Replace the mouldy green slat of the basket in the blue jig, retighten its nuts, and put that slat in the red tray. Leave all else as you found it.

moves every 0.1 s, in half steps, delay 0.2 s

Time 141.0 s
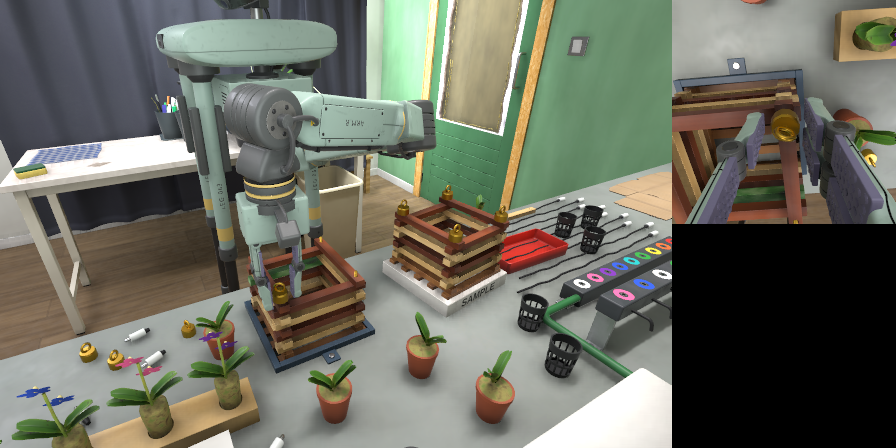C528 R480587361500600500404500471032e536545429

R500500500498618500500e500500500
R498500498500618502500e500494502
R500500498500618500500
R500500500500620500500e500500500
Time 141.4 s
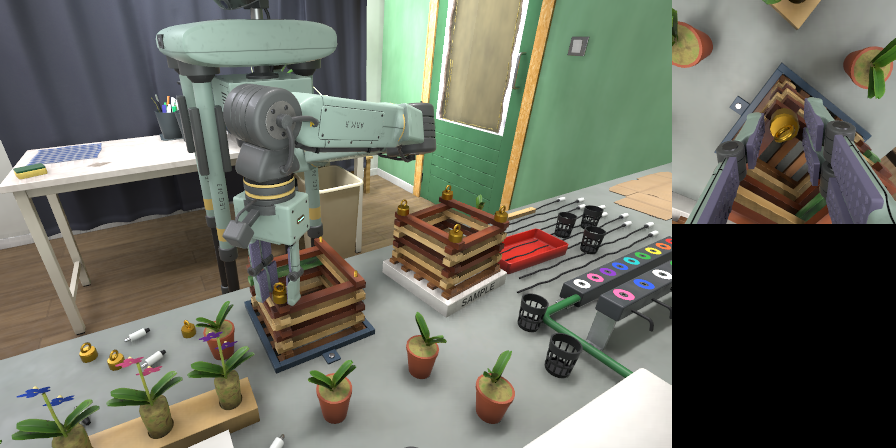C528 R480587360500600500414500551032e536547428

R500500500500618500500e500498502
R500500500500616500500e500498502
R498500500500616500500e500494504
R498500500500618500500
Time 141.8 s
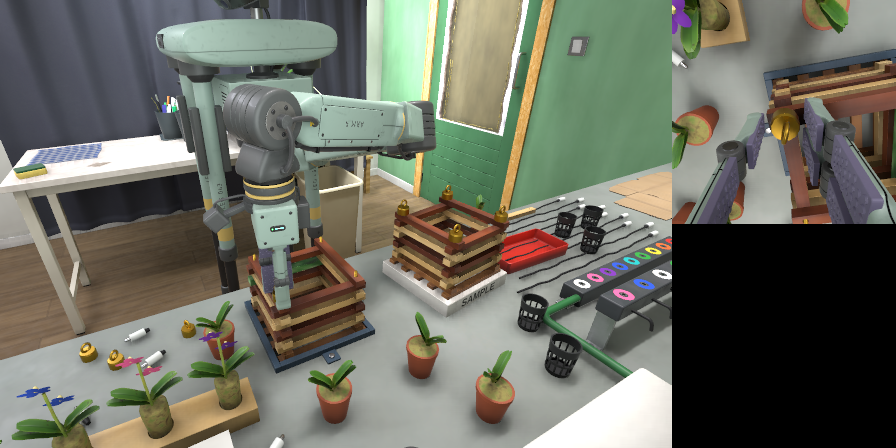C528 R480587360500600500480500598032e536546428

R500498500500616500500e500500500
R500500500500610502486e500498502
R502500500500572500500
R500500500500522500500
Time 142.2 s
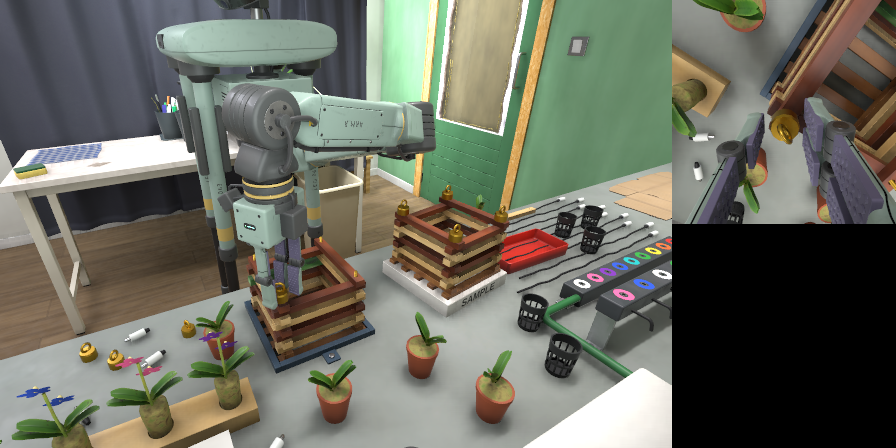C528 R480587360500600500558500581032e536546428

R500500500500458500500
R500500500500412500500
R500500500500388500500
R500500500500382500500
